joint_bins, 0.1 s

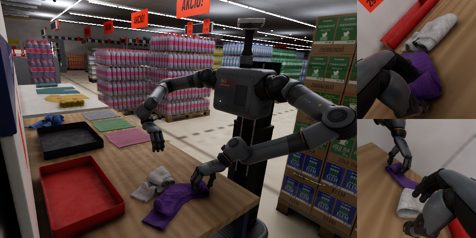R joints 35 70 -47 112 118 -41 -57, 508 -126 102, 7 33 -94, 18 92 34, 50, tips 17 13 123, 27 80 125, 6 80 125, -16 80 121. L joints 36 75 -84 124 -8 -36 86, 467 145 21, 14 -7 -99, -90 42 -16, 38, tips 16 -18 123, 26 -73 125, 6 -72 125, -15 -72 121. Torso joints 670. Base. Camera 1026 654 537, -61 -74 -29, -78 63 4

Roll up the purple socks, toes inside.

128 128 128 128 128 128 128 134 128 128 128 128 128 128 128 128 128 128 128 128 126 128 130 127 124 130 130 79 128 129 128 127 129 128 128 128 128 128 128 128 128 128 128 128
